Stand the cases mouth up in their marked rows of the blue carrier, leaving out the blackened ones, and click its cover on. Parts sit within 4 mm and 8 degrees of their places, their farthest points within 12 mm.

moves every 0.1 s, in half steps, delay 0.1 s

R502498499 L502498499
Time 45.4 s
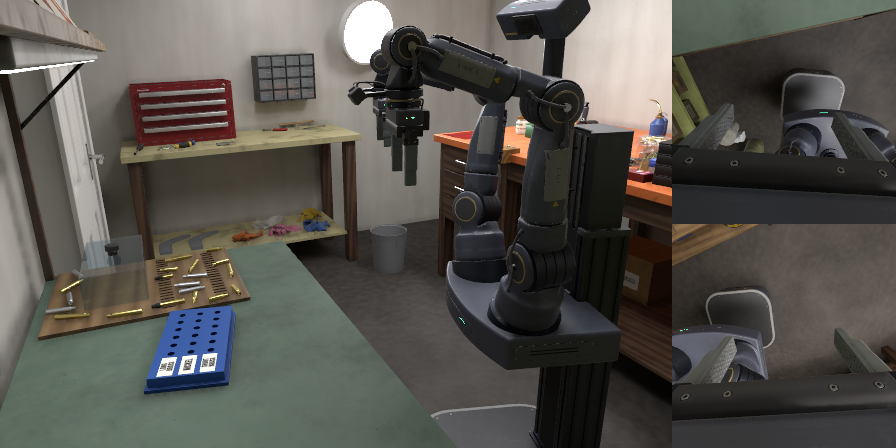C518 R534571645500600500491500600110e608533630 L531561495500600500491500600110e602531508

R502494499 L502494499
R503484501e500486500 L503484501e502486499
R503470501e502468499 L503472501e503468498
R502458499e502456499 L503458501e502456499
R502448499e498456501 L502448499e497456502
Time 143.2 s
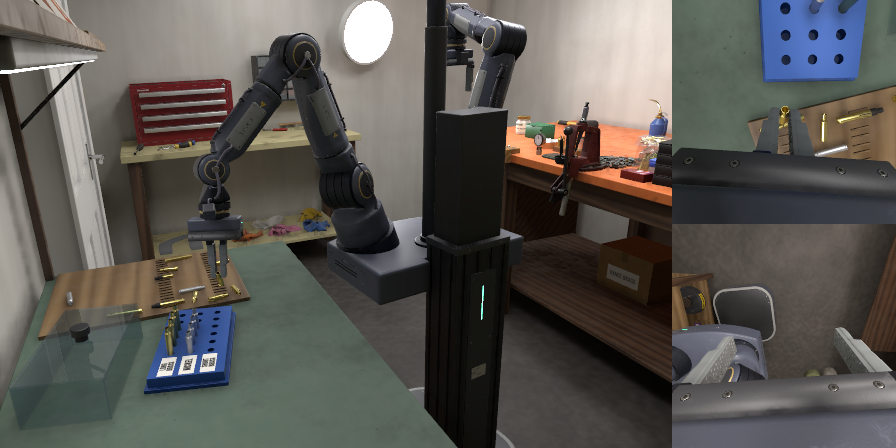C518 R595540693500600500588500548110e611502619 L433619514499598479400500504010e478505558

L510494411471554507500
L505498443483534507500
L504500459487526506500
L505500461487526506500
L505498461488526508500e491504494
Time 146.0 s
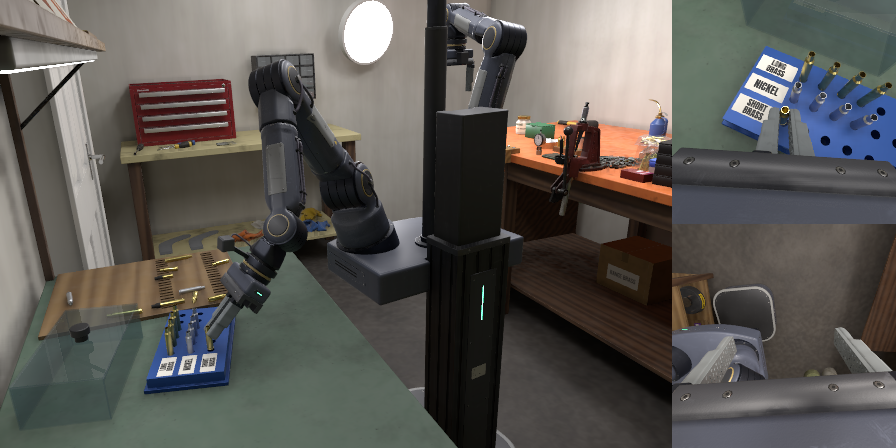C518 R595540692500600500588500548110e611502619 L438624465439572468453500588010e470520531

L501500502
hold
L502502503
L501506502e487506499
L501508502e483510497
L500510500e485510496
L500510500e489510495
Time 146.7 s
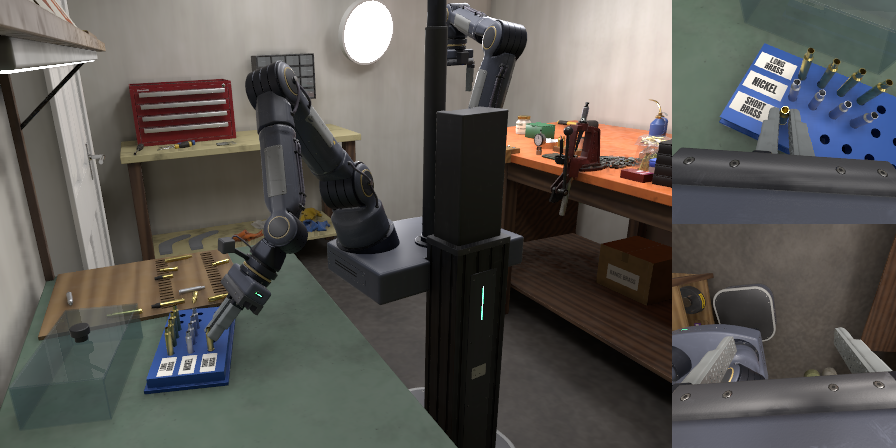C518 R595540692500600500588500548110e611502619 L438626465439572468453500589010e468521531

L500512500e488512496
L501510502e488512496
L501510502e488510496
L501510502500500500510e488512496
L500508500500500500509
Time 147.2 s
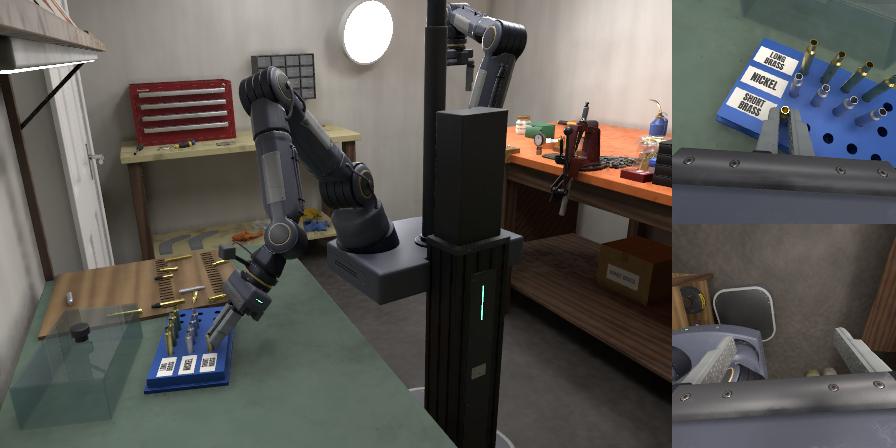C518 R595540692500600500588500548110e611502619 L438629465439572468453500589010e464524530

hold
hold
hold
hold
hold
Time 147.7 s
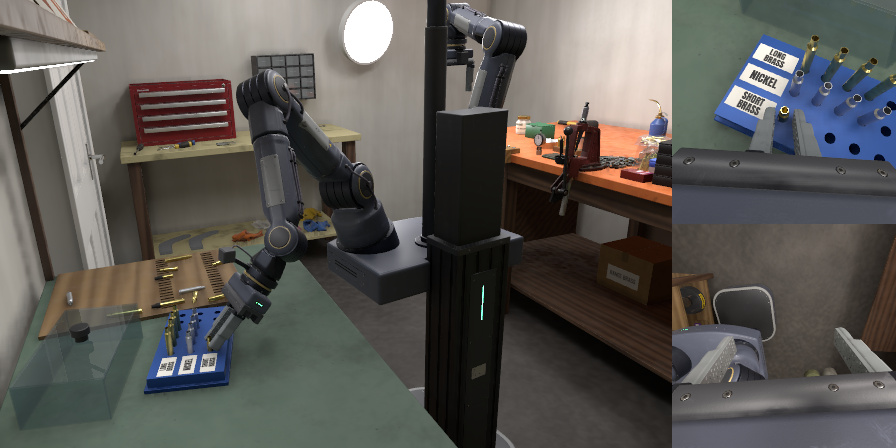C518 R595540692500600500588500548110e611502619 L438630465439572468453500589019e463525529

hold
L511488509500502500500e497494509
L519474521502506499505e494486523
L523462545504516492500e496476541
L521456568506532484500e508464552
L508460595508552473500
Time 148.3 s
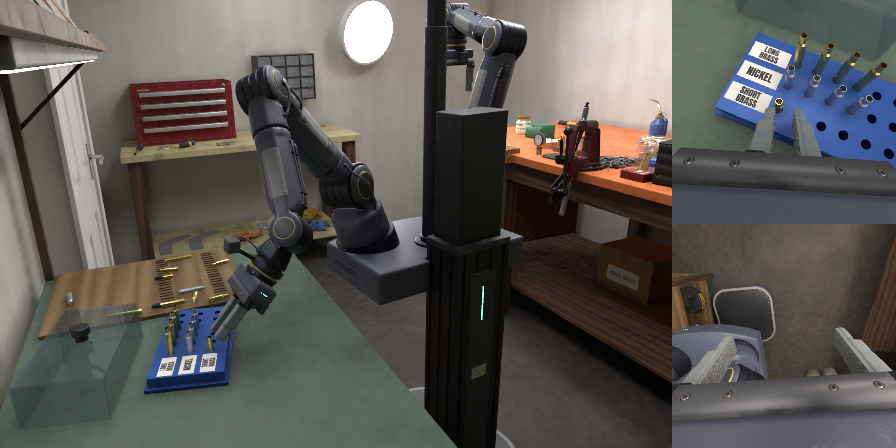C518 R595540692500600500588500548110e611502619 L441625470439574472458500591019e463522534

L495470614509568463500
L481482623504578456500
L473492622498582453500
L466498619490582453500
L464500615484584455500
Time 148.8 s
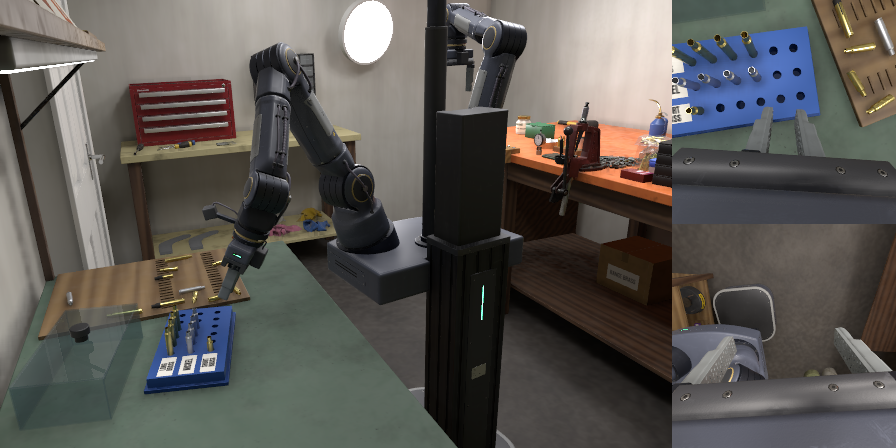C518 R595540692500600500588500548110e611502619 L439619498461592507517500598024e469511551

L461502608478582460500
L459504600471582464500
L455506598466584467500
L451506595462584472500
L446506592458582480500
